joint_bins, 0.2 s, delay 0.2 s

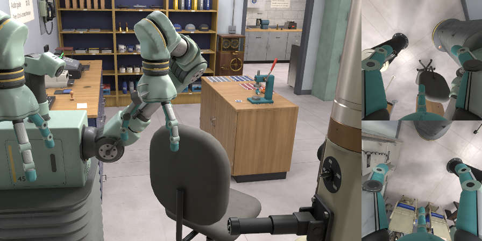R joints 139 -14 -108 35 -98 148 81, 445 82 1249, 0 0 -100, 0 100 0, 142, tips 0 -82 147, 71 41 147, -71 41 147. L joints -6 136 38 91 -95 141 -116, 329 359 1244, 0 0 -100, 1 -100 0, 132, tips 0 74 147, 64 -37 147, -64 -37 147. Torso joints 274. Camera 1103 325 1565, -93 11 -35, 11 99 2

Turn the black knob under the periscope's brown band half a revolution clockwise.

128 128 128 128 128 128 128 255 128 128 128 128 128 128 128 128 128 130 129 123 136 117 125 157 184 128 126 128 123 131 128 133 131 128 128
